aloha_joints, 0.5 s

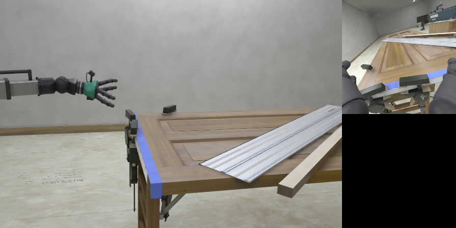R joints -64 59 94 111 25 -6, 507 729 959, 75 65 -15, 62 -76 -22, 126, tips 18 -101 127, 18 102 129, -18 102 129, -18 -102 129. Torso joints 666. Camera 1513 -360 1254, -53 81 -26, 84 55 2
[-1.123, 0.059, 0.094, 1.932, 0.432, -0.111, 1.00, 0.018, -0.101, 0.127, 0.018, 0.102, 0.129, -0.018, 0.102, 0.129, -0.018, -0.102, 0.129, 0.666]

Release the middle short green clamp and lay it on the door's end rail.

[-1.123, 0.058, 0.093, 1.892, 0.427, -0.075, 1.00, 0.018, -0.101, 0.127, 0.018, 0.103, 0.129, -0.018, 0.103, 0.129, -0.018, -0.103, 0.129, 0.608]
